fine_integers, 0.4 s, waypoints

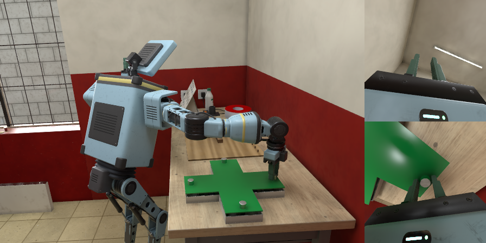R 61 -814 66, 0 0 -100, 100 -6 0, 32. L 345 346 479, 7 4 100, -87 -49 8, 30. Base. Camera -912 -1116 635, 75 59 -32, 60 -80 -5
6101,-81370,6636,-22839,-21547,-6,3250,34483,34561,47880,516,823,20870,3014,0,0,0

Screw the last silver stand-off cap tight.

6130,-81388,6519,-25883,-17785,-17,50,34487,34549,47860,520,827,20872,3014,-12,11,-1
